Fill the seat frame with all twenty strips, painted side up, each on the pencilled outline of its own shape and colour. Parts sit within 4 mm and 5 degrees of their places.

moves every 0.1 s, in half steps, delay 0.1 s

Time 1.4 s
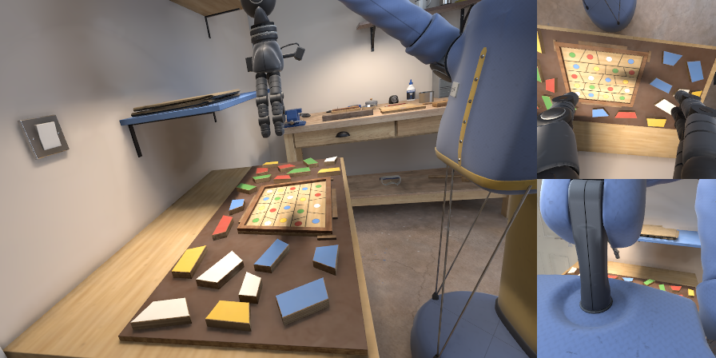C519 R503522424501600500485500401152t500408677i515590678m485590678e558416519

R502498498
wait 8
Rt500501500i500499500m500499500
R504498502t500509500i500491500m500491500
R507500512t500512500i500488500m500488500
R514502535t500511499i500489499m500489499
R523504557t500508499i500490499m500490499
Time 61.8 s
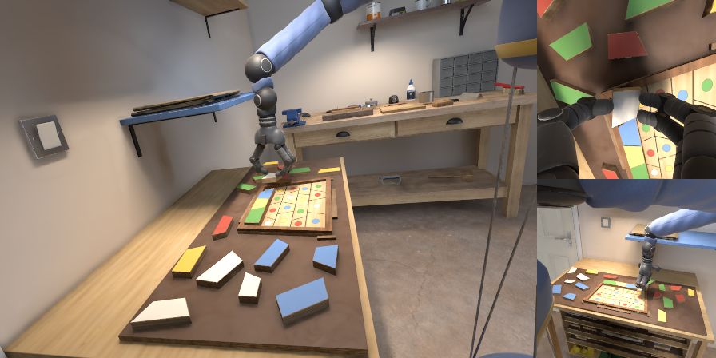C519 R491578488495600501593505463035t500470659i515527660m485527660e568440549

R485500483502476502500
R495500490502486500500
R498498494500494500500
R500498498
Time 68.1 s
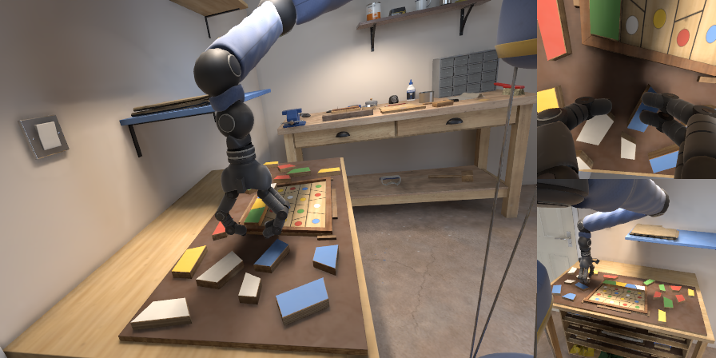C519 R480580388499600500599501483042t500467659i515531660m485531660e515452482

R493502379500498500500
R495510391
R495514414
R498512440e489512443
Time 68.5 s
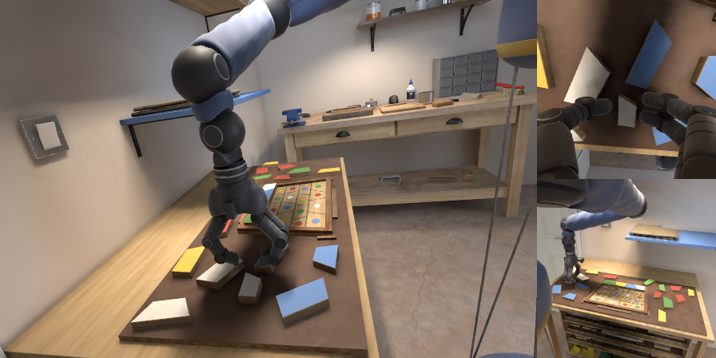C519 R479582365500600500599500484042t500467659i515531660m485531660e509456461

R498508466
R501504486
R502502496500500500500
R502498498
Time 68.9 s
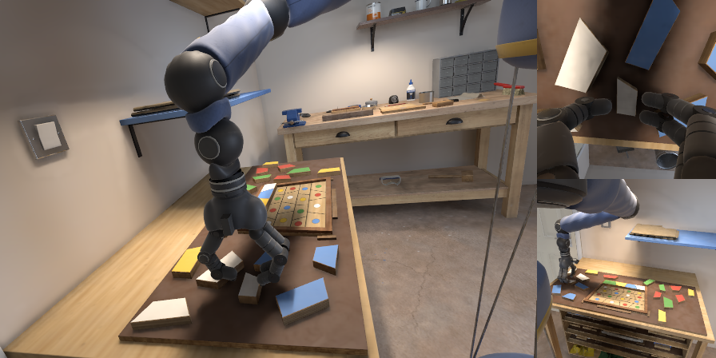C519 R478584361500600500599500484042t500467659i515531660m485531660e508457456

hold
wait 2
R502504498500498500500t500501500
R504512496t500503499i500498499m500498499
R504516496500498500500t500502500i500498500m500498500
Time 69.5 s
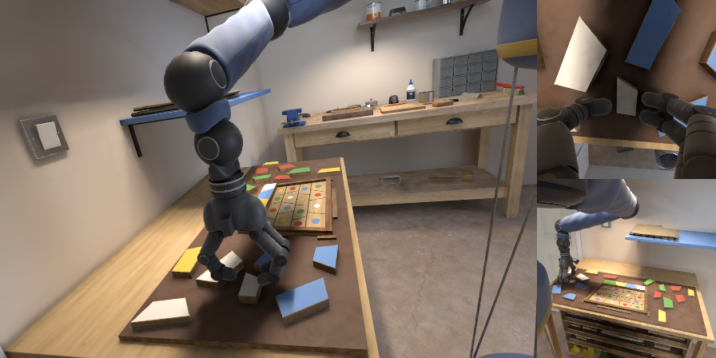C519 R478585360500600500599500485042t500467659i515531660m485531660e508458456

R504516498t500502499i500498499m500498499
R502510498t500504499i500497499m500497499
Rt500501500i500499500m500499500
Rt500502500i500498500m500498500
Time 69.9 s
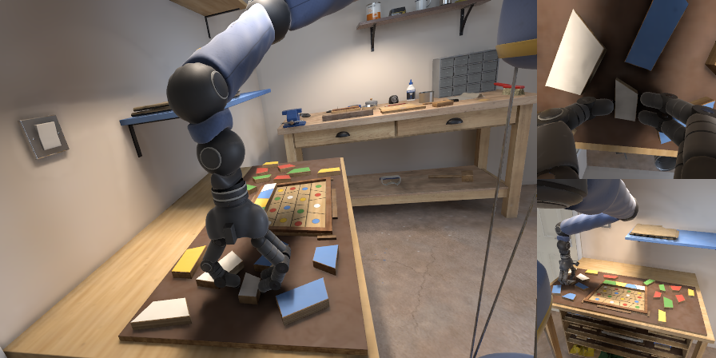C519 R478588360500600500599500485035t500471658i515529659m485529659e508459455

Rt500498501i500501501m500501501
Rt500502501i500497501m500497501
Rt500510501i500489501m500489501
Rt500502500i500499500m500498500
Rt500501500i500498500m500498500
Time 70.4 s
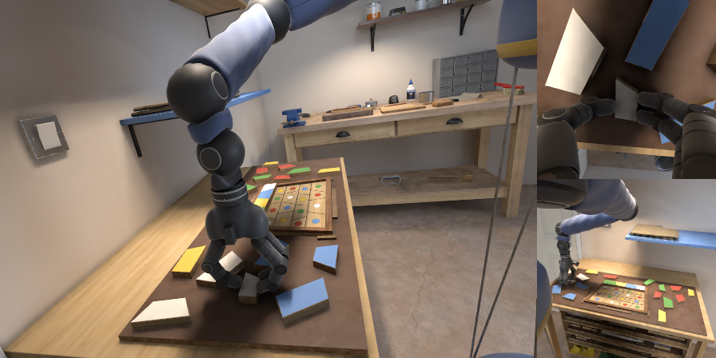C519 R478588360500600500599500485028t500474660i515525661m485524661e508459456

Rt500500497i500498498m500498498
Rt500503498i500496498m500496498
Rt500505497i500494498m500494498
Ri500495498
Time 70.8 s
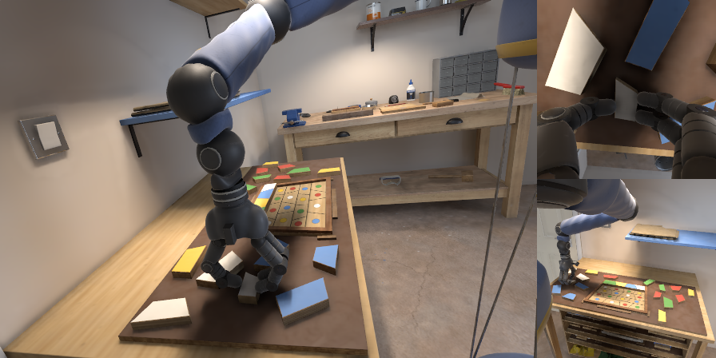C519 R478588360500600500599500485028t500473659i515524660m485524660e508459456

Rt500506497
Ri500495498
R502494498
R502486498
R502478500
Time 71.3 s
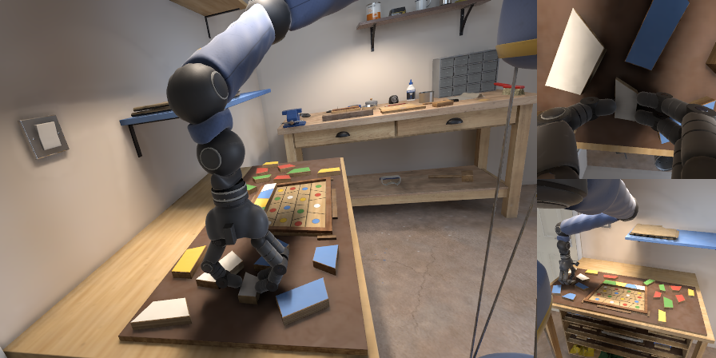C519 R478587360500600500599500485028t500473659i515524660m485523660e508459456

R504470500
R504462504
R505460520
R508464541
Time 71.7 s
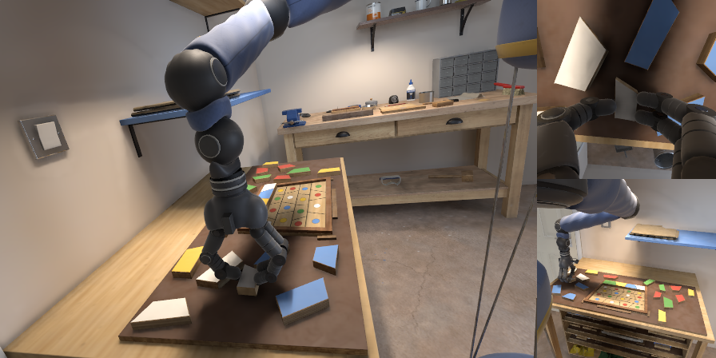C519 R479580362500600500599500485028t500473659i515524660m485523660e508455459

R512478569500502500500
R514488595e521484587
R517496613500502500500
R519496619500504498500
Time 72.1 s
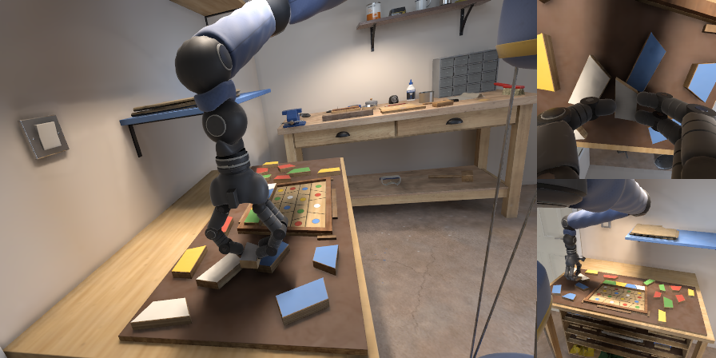C519 R481577378499600500599501484028t500473659i515524660m485523660e513451478

R521498621
R517498619500502500500
R515498609500502500500e546488593
R516498597e541486577
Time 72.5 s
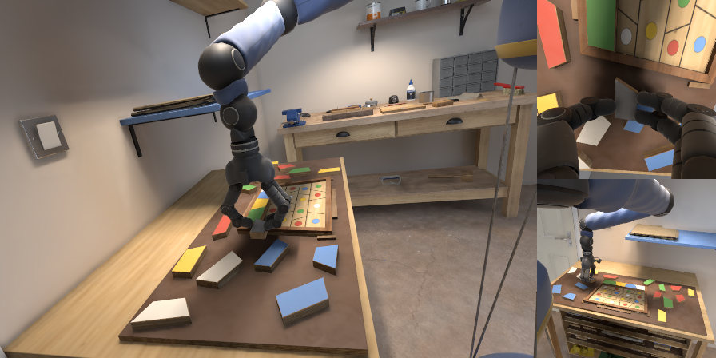C519 R484577404499600499598500482028t500473659i515524660m485523660e523449500

R513498581502502500500
R510502565
R507502545502502498500
R506502530
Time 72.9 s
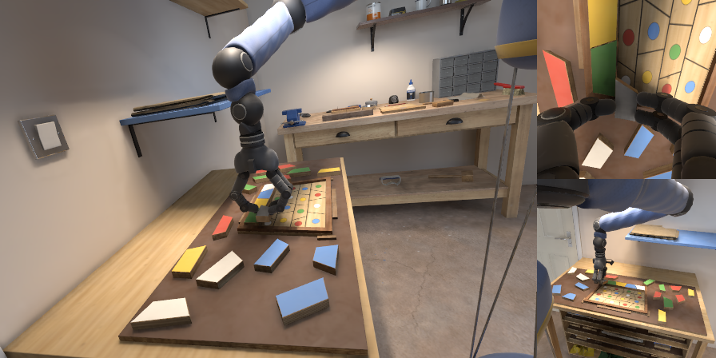C519 R486578421500600500598500481028t500473659i515524660m485523660e529448511

R505502516
hold
R502498500
hold
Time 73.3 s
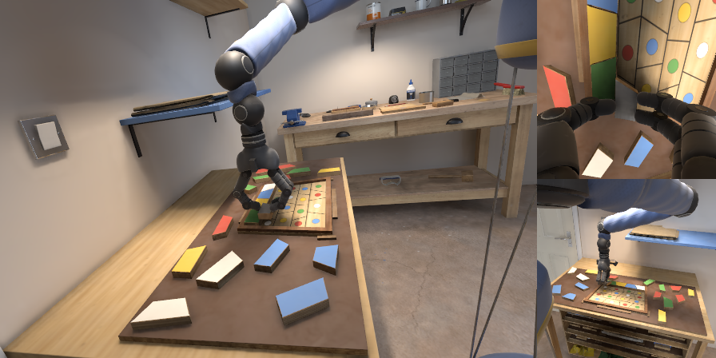C519 R487579424500600500598500481028t500473659i515524660m485523660e530448512

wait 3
R504502498
R506508496
R504512496
R502512498
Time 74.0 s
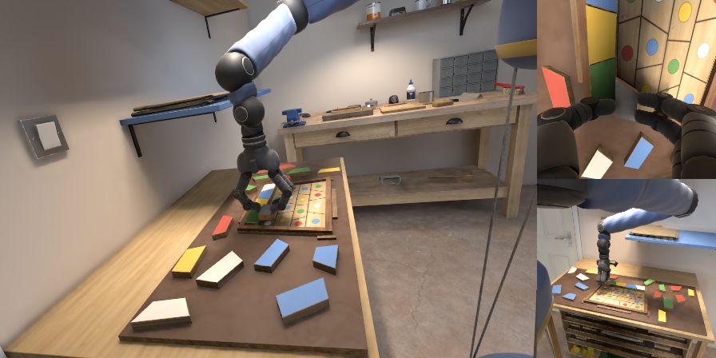C519 R487580424500600500598500481028t500473659i515524660m485523660e530449512

R500510500
R496508500
R498508500500500502500
R502510498
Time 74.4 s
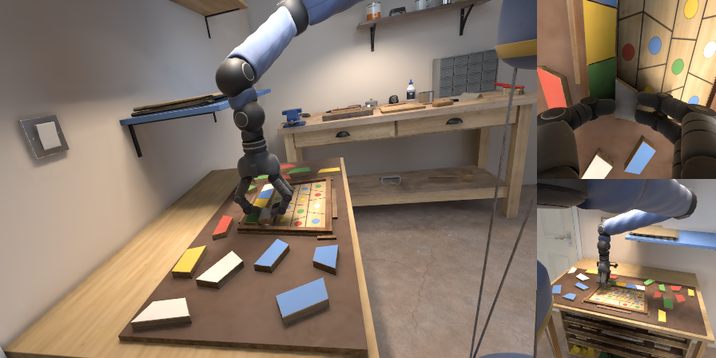C519 R486583424500600500598500481028t500473659i515524660m485523660e530451512

R502508496
R500504494
hold
R502500498
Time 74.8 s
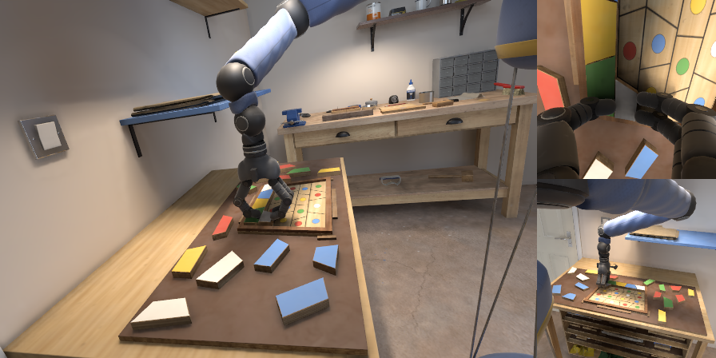C519 R486585424500600500598500481028t500473659i515524660m485523660e530452511

hold
hold
Rt500504498i500496498m500495498
Rt500501499i500499499m500498499
Rt500499500i500501500m500501500
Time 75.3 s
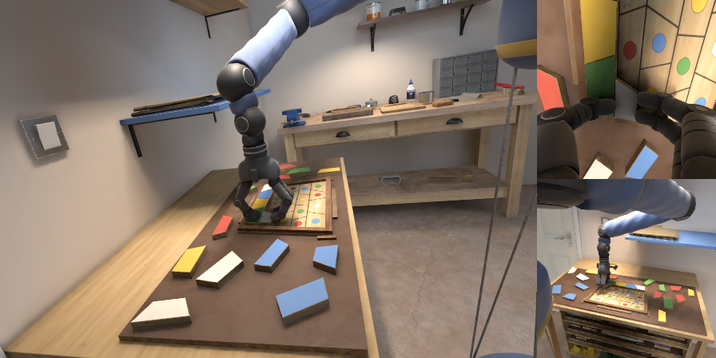C519 R486585424500600500598500481028t500473658i515524660m485524660e530452511

Rt500498500i500503500m500503500
Rt500496500i500504500m500504500
Rt500495501i500504500m500504500
Ri500503500m500503500
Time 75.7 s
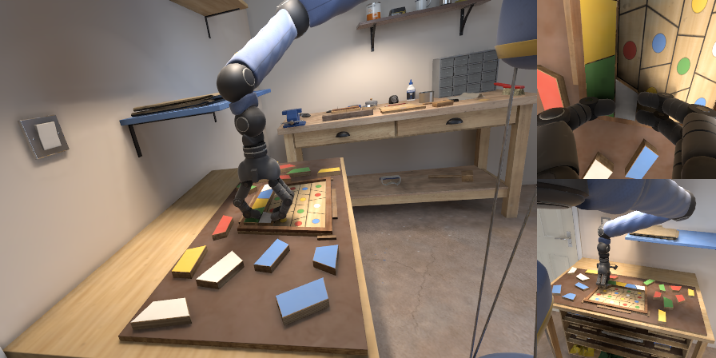C519 R486585424500600500598500481033t500471658i515527660m485526660e530452511

Rt500497501
Rt500497501
hold
R502496498
R502490498
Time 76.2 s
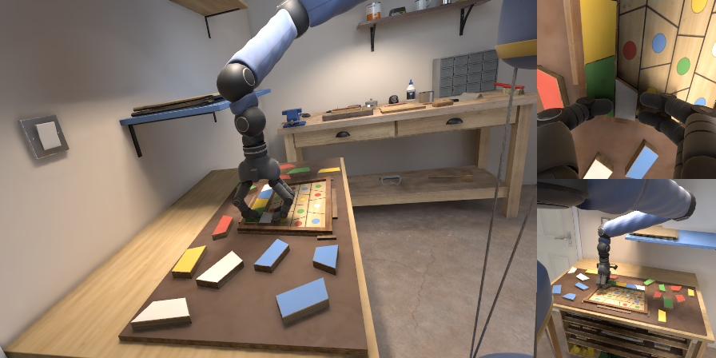C519 R486585424500600500598500481039t500467659i515529660m485529661e530452511

R502482498500502500500
R500474498500506500500t500501500m500501500
R498472498500512500500t500502500
R492480500500530500500e500492502
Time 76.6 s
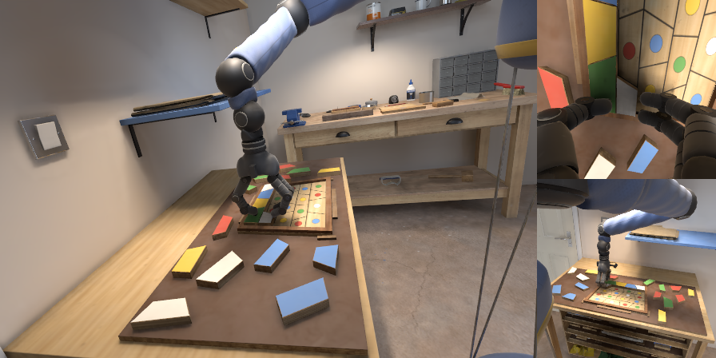C519 R486581424499600500597501476039t500468659i515529660m485529661e531450512

R486492501500550500500
R478496501500572500500
R472498502500588500500
R468498504500594500500
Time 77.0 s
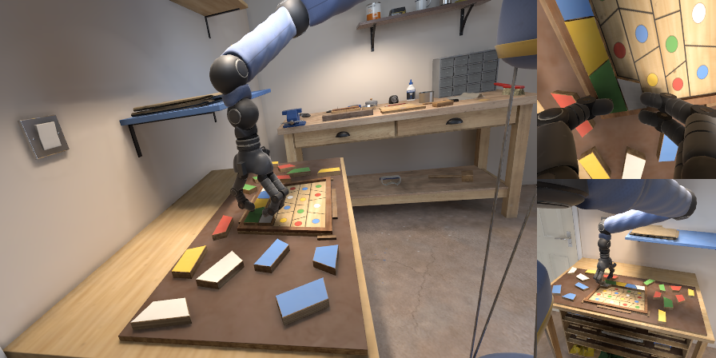C519 R481580425500600500574500432038t500469659i515529660m485530661e530452511

R468498502500596500500e498518492
R468496502500600500500e497516490
R468494502500600502500e498518492
R470496504500600502500e500524492
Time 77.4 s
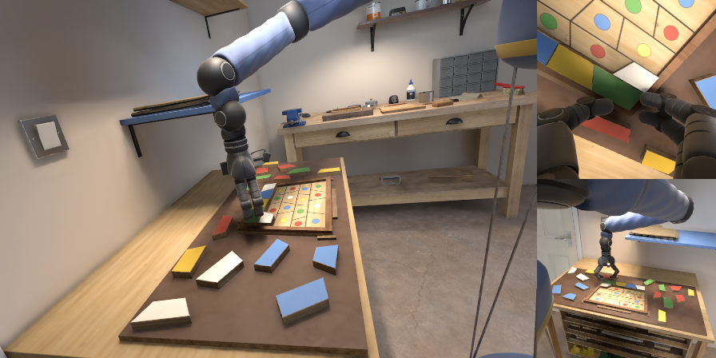C519 R472580426500600500500500400038t500469659i515529660m485530661e530456509

R468498504500600500500e499526488
R468498504500598500500e497524486
R468498502500598502500e495518486
R468496502500600502500
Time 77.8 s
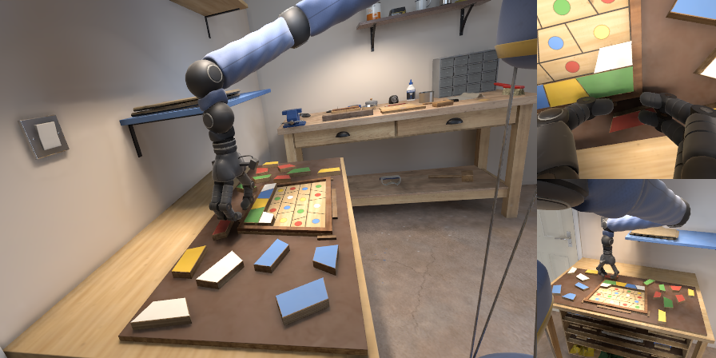C519 R466581427500600500440500420038t500469659i515529660m485530661e530460507

R468496502500598500500e493518482
R470500502500596500500e485496479
R472504502502592502500e487502479
R476508503502578502500e493512484
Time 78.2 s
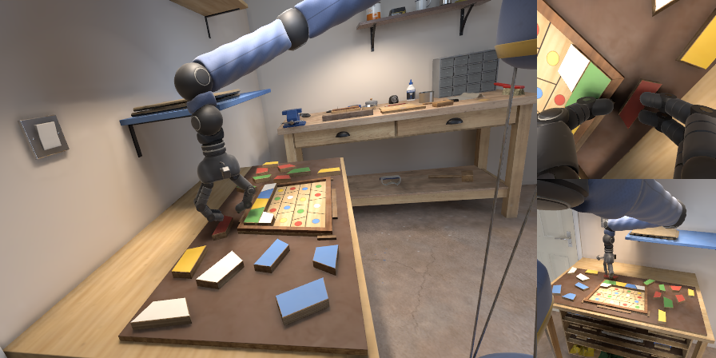C519 R459581428501600500402501480038t500469659i515529660m485530661e528461503

R482512501500560502500e497522486
R490510501500536502500
R498506502500518500500
R500500498
